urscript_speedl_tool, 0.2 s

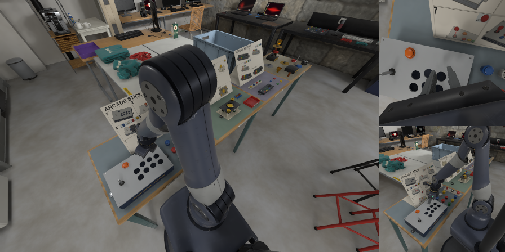R -222 611 338, -29 95 10, 36 1 93, 28. Camera 711, 0 77 64, 100 0 0

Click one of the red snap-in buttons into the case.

speedl(in_tool([-0.144, 0.165, -0.046, -0.18, -0.01, 0.52]), a=5)
rq_move(190)
